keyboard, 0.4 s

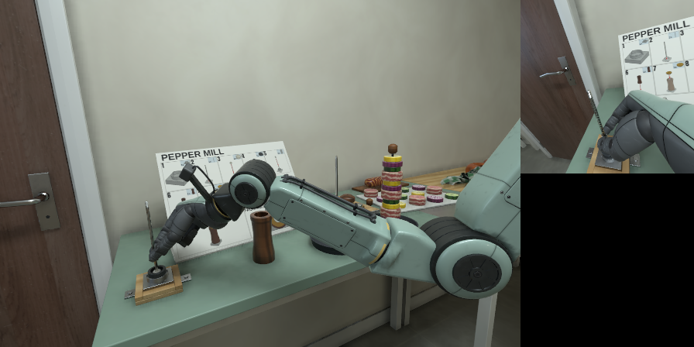R -230 242 486, -69 68 -25, -34 0 94, 0, tips 21 43 148, 22 69 150, 8 54 76, -13 52 67. Base. Camera 325, -1 19 98, 100 6 0

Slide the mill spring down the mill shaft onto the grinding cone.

> a1 f20
